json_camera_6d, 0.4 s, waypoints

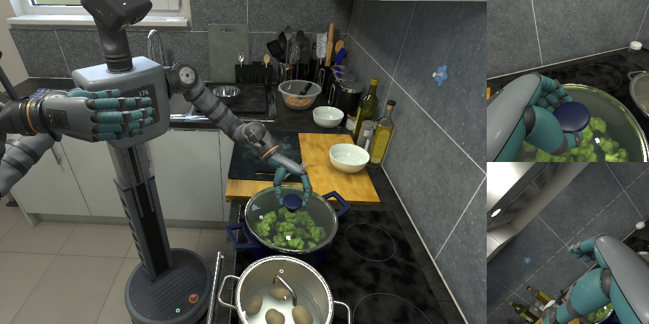R -212 -116 549, 69 -32 65, 73 31 -61, 96, tips 15 -12 123, 21 106 124, 4 106 125, -13 107 122, -28 104 102. L 132 108 802, 0 100 -5, -98 1 21, 37, tips 16 -20 124, 21 -79 126, 4 -66 125, -13 -73 121, -27 -82 109. Camera 722, 0 -81 -59
{"right": {"position": [-0.212, -0.116, 0.549], "rotation": [0.006, -0.892, -0.451, 0.725, 0.314, -0.612], "gripper": 0.096, "thumb": [0.015, -0.012, 0.123], "index": [0.021, 0.106, 0.124], "middle": [0.004, 0.106, 0.125], "ring": [-0.013, 0.107, 0.122], "little": [-0.028, 0.104, 0.102]}, "left": {"position": [0.132, 0.108, 0.802], "rotation": [-0.208, -0.047, -0.977, -0.978, 0.008, 0.208], "gripper": 0.037, "thumb": [0.016, -0.020, 0.124], "index": [0.021, -0.079, 0.126], "middle": [0.004, -0.066, 0.125], "ring": [-0.013, -0.073, 0.121], "little": [-0.027, -0.082, 0.109]}}

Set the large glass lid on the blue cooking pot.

{"right": {"position": [-0.213, -0.116, 0.549], "rotation": [0.005, -0.893, -0.450, 0.725, 0.313, -0.613], "gripper": 0.096, "thumb": [0.015, -0.012, 0.123], "index": [0.021, 0.106, 0.124], "middle": [0.004, 0.106, 0.125], "ring": [-0.013, 0.107, 0.122], "little": [-0.028, 0.104, 0.102]}, "left": {"position": [0.131, 0.114, 0.807], "rotation": [-0.208, -0.047, -0.977, -0.978, 0.008, 0.208], "gripper": 0.022, "thumb": [0.017, -0.033, 0.122], "index": [0.021, -0.069, 0.124], "middle": [0.004, -0.062, 0.124], "ring": [-0.013, -0.074, 0.121], "little": [-0.027, -0.082, 0.109]}}
